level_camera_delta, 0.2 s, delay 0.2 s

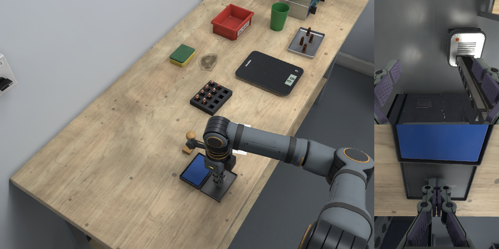R 88 986 594, 7 100 -2, 54 -2 84, 0. L -335 768 -46, 0 100 0, 54 0 84, 106. Camera 1908, 0 77 64, 100 1 0

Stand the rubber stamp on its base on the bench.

R481443533500490505545 L501500502500500500500
